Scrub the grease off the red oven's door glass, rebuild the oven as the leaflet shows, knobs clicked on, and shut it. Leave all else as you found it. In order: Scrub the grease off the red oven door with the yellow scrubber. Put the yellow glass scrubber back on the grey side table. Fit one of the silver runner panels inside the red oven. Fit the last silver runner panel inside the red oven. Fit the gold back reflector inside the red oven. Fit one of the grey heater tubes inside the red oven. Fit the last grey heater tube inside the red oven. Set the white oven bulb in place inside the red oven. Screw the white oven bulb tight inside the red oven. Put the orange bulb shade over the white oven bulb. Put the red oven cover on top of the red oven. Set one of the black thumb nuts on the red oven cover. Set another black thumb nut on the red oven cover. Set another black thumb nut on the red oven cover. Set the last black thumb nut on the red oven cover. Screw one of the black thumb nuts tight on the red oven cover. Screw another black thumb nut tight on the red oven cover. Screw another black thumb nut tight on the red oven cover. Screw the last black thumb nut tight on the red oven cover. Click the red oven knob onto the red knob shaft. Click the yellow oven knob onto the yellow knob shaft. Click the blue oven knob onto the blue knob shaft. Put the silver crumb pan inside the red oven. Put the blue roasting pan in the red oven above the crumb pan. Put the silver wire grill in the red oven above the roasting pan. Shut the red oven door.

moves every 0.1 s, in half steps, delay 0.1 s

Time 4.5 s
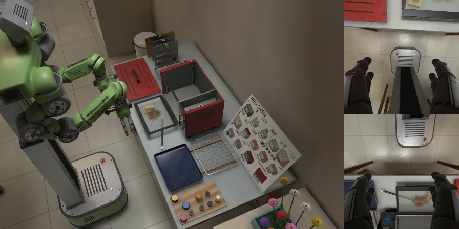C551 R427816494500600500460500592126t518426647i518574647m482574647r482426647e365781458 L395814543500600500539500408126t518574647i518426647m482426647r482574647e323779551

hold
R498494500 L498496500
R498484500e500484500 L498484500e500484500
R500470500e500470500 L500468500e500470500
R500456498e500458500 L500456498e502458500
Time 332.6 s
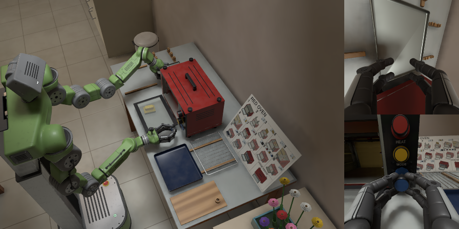C551 R489842498593500538538500407012t519487645i518514645m482513645r482487645e380840416 L479839612549585519579447531033t518525647i518475646m482476646r482524647e393806550

Ri501480491m501483493r501519491
Ri501480491m501483493r501519491
Ri501480491m501483493r501519491
R499498496i501480491m501483493r501519491
R501498496i501480491m501483493r501519491
Ri501480490m501483493r501519491
Ri501480490m502483493r501519491
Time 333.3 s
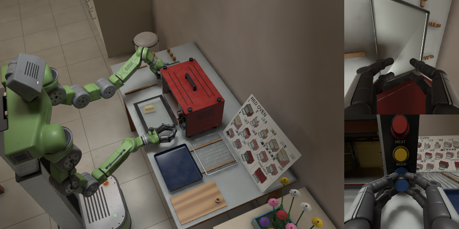C551 R489842497593500538538500407012t519487645i518514645m482513645r482487645e380840416 L479839612549585519579447531033t518525647i518475646m482476646r482524647e393806550

Ri502480491m502483493r502519491
Ri502480491m502483493r502519491
R506498501i502480491m502483493r502519491
R520498506i502480490m502483493r502519491
R529498511500500498500i502480490m502483493r502519491
R529500511i502480490m502483493r502519491
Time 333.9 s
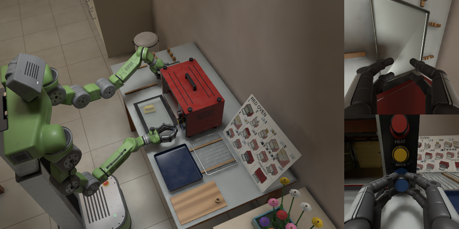C551 R491842498593500537537500407012t519487645i518514645m482513645r482487645e382840417 L479839612549585519579447531033t518525647i518475646m482476646r482524647e393806550

R524500508i502480491m502483493r502519491
R518498507i502480491m502483493r502519491
R511498504i502480491m502483493r502519491
Ri502480491m502483493r502519491
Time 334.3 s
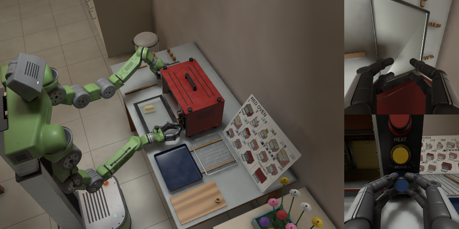C551 R497842501593499538538500407012t519487645i518514645m482513645r482487645e386840421 L479839612549585519579447531033t518525647i518475646m482476646r482524647e393806550

Ri502480490m502483493r502519491
Ri502480490m502483493r502519491
Ri502480491m502483493r502519491
R502498498i502480491m502483493r502519491
R506500501i502480491m502483493r502519491
R511500502t498512495i502480490m502483493r502519491
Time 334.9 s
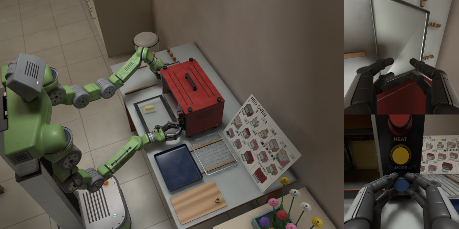C551 R498842501593500538538500407012t519487645i518514645m482513645r482487645e386839421 L479839612549585519579447531033t518525647i518475646m482476646r482524647e393806550

R517498505i502480490m502484493r502519491
R524498508i502480490m502484493r502518491
R531498510i502481492m502484494r502518492
R533498512t500511495m500482492r500518492
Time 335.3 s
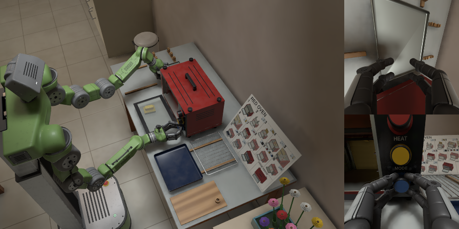C551 R499842501593500538538500407009t519488644i518513644m482512644r482488644e388839423 L478839612550585519579447531033t518525647i518475646m482476646r482524647e393806550

hold
hold
hold
R522500508
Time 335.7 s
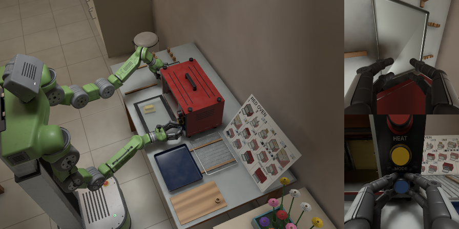C551 R500842501593500537537500407008t520488644i518512643m482511643r482488644e388839423 L478838612550585519579447531033t518525647i518475646m482476646r482524647e393806550

R511500504
R504500499
R497500496
R493500495
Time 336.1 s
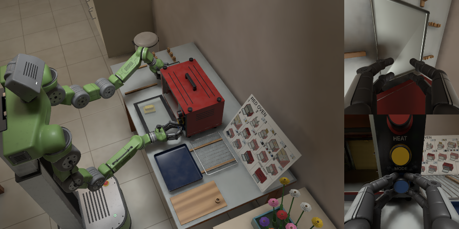C551 R499842501593499537537500407008t520488644i518512644m482511643r482488644e388839423 L479839612549585519579447531033t518525647i518475646m482476646r482524647e393806550

R493500495
R493500495
hold
R493500497
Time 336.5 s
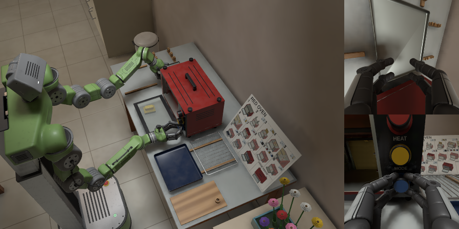C551 R499842501593499537537500407009t520488644i518512644m482511644r482488645e387839422 L479839612549585519579447531033t518525647i518475646m482476646r482524647e393806550

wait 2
R495500497t499509497i500485494m500486494r500516493 Lt500495500i500505500m500504500r500496500
R498500498t499500500i500496498m500497499r500504498 Lt500495499i500506499m500506499r500493499
Rt499489502i500510502m500511502r500490502 Lt500498500i500501500m500501500r500498500
Rt499486502i500514502m500515502r500486502 Lt500497499i500503499m500502499r500497499
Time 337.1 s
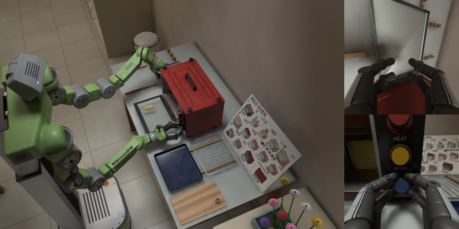C551 R499842501593499537537500407010t520487645i518513645m482512644r482487645e387839422 L479839612549585519579447531026t518521647i518479646m482479646r482521647e392806550

Rt499486501i500516502m500517502r500485501 Lt500492498i500510497m500509497r500490497
R495498497t499493500m500511501 Lt500498500i500502500m500502500r500498500
R480498490t500498500i500504500m500504500r500497500 Lt500502501i500498501m500498501r500503501
R461496479502502502500t500501500i500499500m500499500 Lm500496502
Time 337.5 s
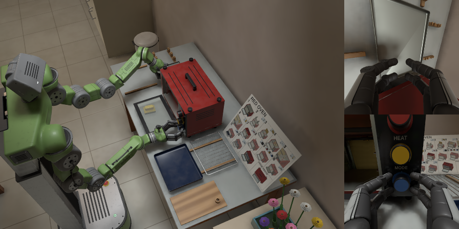C551 R499842501593500538538500407040t519472646i518528647m482528646r482473646e387839422 L479839612549585519579447531015t518516645i518485645m482484644r482515645e392806550

R458492461507508515500 Lr500503501
R467484445516514531500m500499500
R493474432526524552500
R516470424532530571500
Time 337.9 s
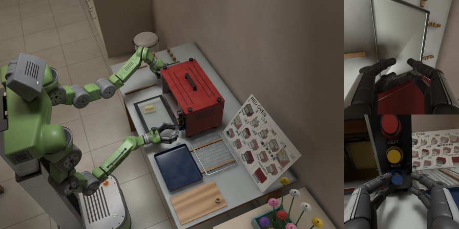C551 R491840494594508533532509406038t519473646i518527647m482527646r482473646e381838416 L479839612549585519579447531023t518519647i518480646m482480646r482520647e392806550

R525468418536534581500
R526468413540536582500
R521470400544538579500
R516474385547538572500
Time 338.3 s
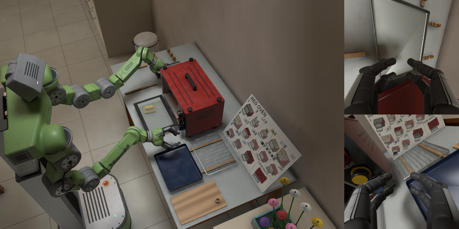C551 R495836476584551519495543410038t519473646i518527647m482527646r482473646e385828418 L479839612549585519579447531023t518519647i518480646m482480646r482520647e393806550

R504482373546538558500
R494492365543540544500
R483504363540538527500
R476512368535536513500
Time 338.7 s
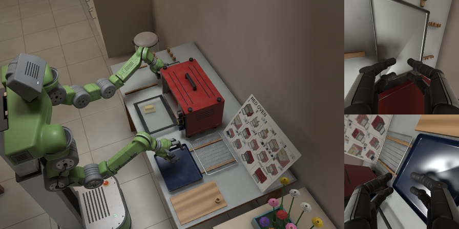C551 R495833451561576523451559435038t519473646i518527647m482527646r482473646e392822416 L479839612549585519579447531023t518519647i518480646m482480646r482520647e393806550

R476514389527532505500
R480514408520526500500e461522489
R483514422516522499500
R483512436512518500500
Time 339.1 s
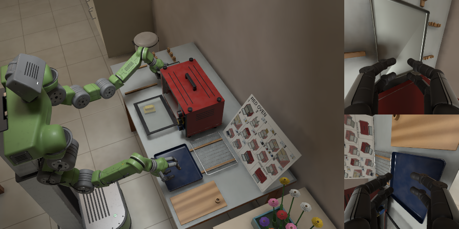C551 R490835428563573526437568462038t519473646i518527647m482527646r482473646e382825412 L479839612549585519579447531023t518519647i518480646m482480646r482520647e393806550

R488506449510514500500
R494504471506508501500
R498502488
hold
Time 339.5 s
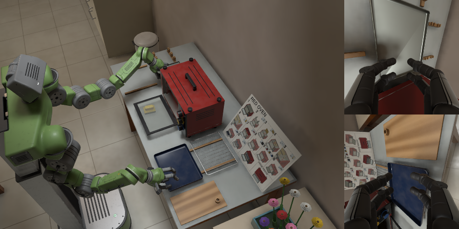C551 R487836418566571526434571474038t519473646i518527647m482527646r482473646e383835411 L479839612549585519579447531023t518519647i518480646m482480646r482520647e393807550

hold
hold
hold
Re510514498 Le502496500
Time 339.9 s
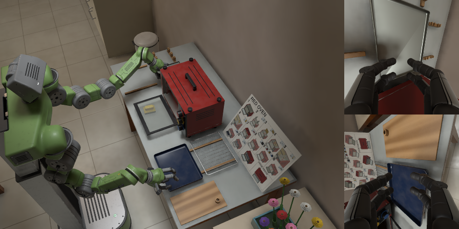C551 R487837418566571525434570474038t519473646i518527647m482527646r482473646e383835411 L479839612549585519579447531023t518519647i518480646m482480646r482520647e393807550

R498500500
hold
hold
hold
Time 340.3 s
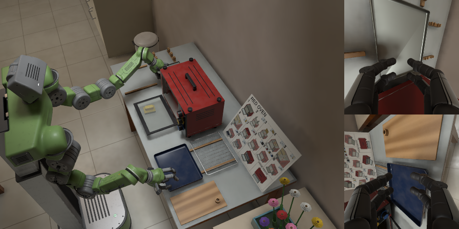C551 R487837418566571525434570474038t519473646i518527647m482527646r482473646e384837411 L479839612549585519579447531023t518519647i518480646m482480646r482520647e393806550

B499501500
B497509500
B493523501
B489538502
B486546502
